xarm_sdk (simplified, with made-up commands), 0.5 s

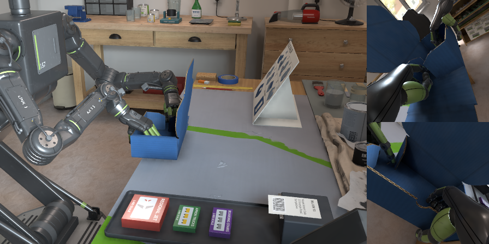R 434 -37 733, 9 1 -100, 100 2 9, 63, tips 15 9 124, 21 88 125, 4 85 124, -12 80 121, -28 82 110. L 493 167 723, 14 -35 -93, -34 86 -38, 0, tips 33 -78 95, 29 -109 122, 6 -40 64, -10 -37 59, -22 -37 55. Base. Camera 768 -1213 1324, -15 91 -38, 99 17 0
right.set_servo_cartesian([434.0, -36.8, 732.8, 175.0, -0.3, 90.9])
right.set_gripper_position(554)
right.move_thumb(15.3, 8.8, 124.3)
right.move_index(21.1, 88.1, 125.0)
right.move_middle(4.1, 84.6, 123.7)
right.move_ring(-12.0, 79.6, 121.3)
right.move_little(-28.0, 81.8, 109.5)
left.set_servo_cartesian([492.7, 166.8, 722.6, -158.0, 0.2, -158.6])
left.set_gripper_position(0)
left.move_thumb(33.0, -77.5, 94.9)
left.move_index(29.2, -108.8, 122.2)
left.move_middle(5.7, -40.0, 64.2)
left.move_ring(-10.1, -37.4, 59.0)
left.move_little(-22.1, -37.3, 54.8)
base.move(0.0, 0.0, 0.0)

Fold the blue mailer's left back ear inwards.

right.set_servo_cartesian([431.3, -38.6, 722.4, 177.2, 0.2, 90.8])
right.set_gripper_position(536)
right.move_thumb(15.4, 9.2, 124.4)
right.move_index(21.1, 85.9, 125.3)
right.move_middle(4.1, 83.4, 124.7)
right.move_ring(-12.1, 79.4, 121.3)
left.set_servo_cartesian([522.3, 127.9, 714.1, -158.0, 0.2, -158.5])
left.set_gripper_position(1)
left.move_index(30.2, -109.7, 121.6)
left.move_middle(5.7, -40.0, 64.1)
left.move_ring(-10.2, -37.5, 58.9)
left.move_little(-22.2, -37.3, 54.3)
